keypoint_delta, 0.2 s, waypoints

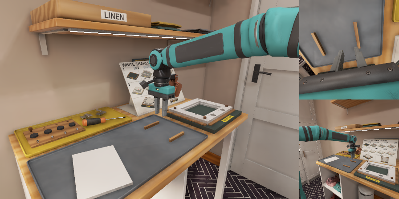R 52 275 697, 1 100 0, -70 1 72, 30. Base. Camera 352, 0 30 95, 100 -1 0

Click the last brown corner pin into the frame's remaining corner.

R425500491499500499499500499 B500500500
